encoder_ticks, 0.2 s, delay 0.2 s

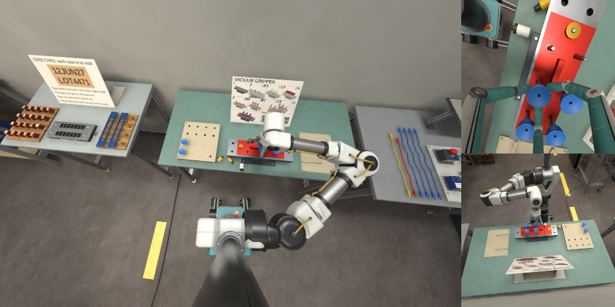R joints 100 55 -77 138 102 -101 101, 436 -178 152, 5 -4 -100, 95 -30 6, 30, tips 0 -20 199, 20 11 199, -18 11 199. Torso joints 296. Base. Camera 102 -7 955, 36 1 -93, 1 -100 0
3191,2676,1170,3618,3211,896,3200,30,0,-20,199,20,11,199,-18,11,199,296,0,0,2048

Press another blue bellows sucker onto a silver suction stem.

3182,2679,1165,3621,3199,901,3199,14,0,4,190,-15,-7,184,14,-7,184,296,0,0,2048
